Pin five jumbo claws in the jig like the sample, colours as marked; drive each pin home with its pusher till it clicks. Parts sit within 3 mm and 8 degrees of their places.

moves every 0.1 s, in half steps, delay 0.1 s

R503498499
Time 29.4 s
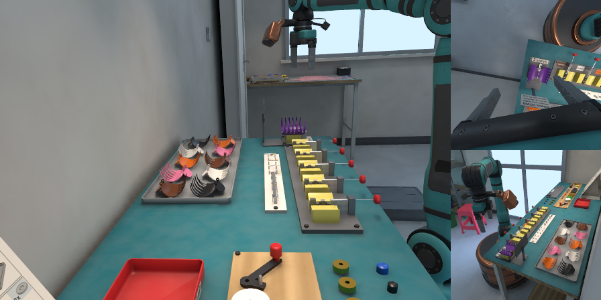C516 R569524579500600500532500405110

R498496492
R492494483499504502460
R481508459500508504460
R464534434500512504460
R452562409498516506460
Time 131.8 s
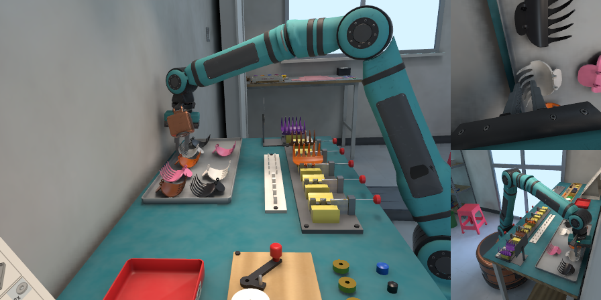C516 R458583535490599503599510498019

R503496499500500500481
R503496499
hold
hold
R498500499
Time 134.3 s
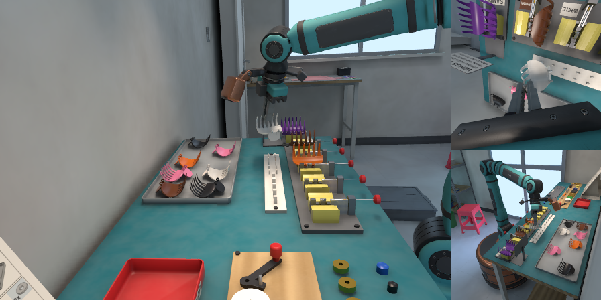C516 R534555516492593537524538410008

R618508472512558500500
R590512479510544499500
R558516488507528500500
R533516493
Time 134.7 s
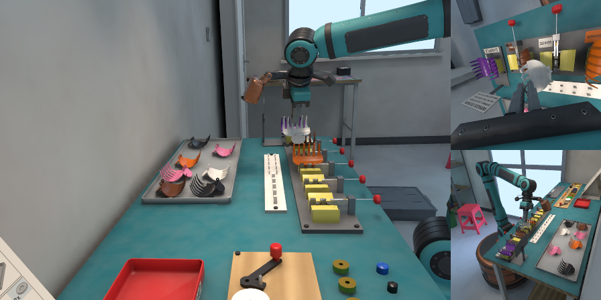C516 R552557512503590543496543410008

hold
R506506499500502500500
hold
hold
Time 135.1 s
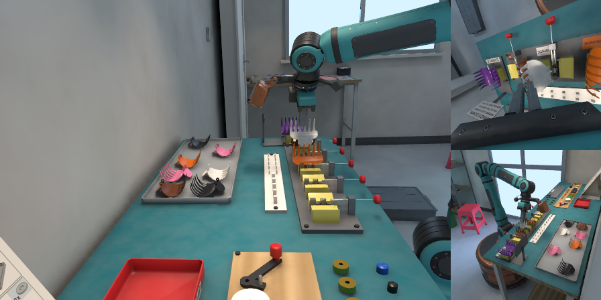C516 R555559511505590544492544411008

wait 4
R502498501
hold
hold
R502506501503500499500
R503514499504500500500
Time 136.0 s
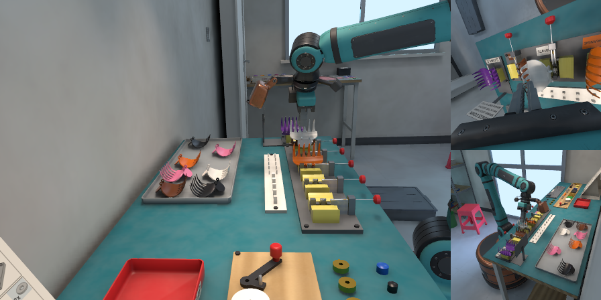C516 R555559511505590544492545411008

R502530497504500500500
R502540494
R502544497
R502540497
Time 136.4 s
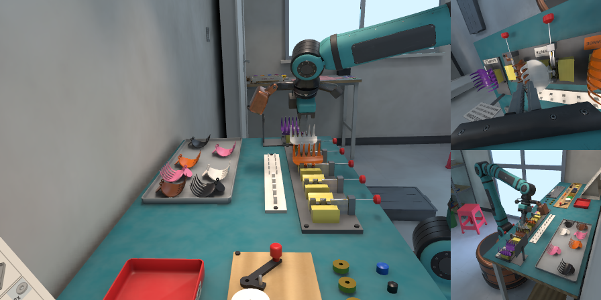C516 R555565510505589546492546412008

R503528499
R503518499
hold
hold
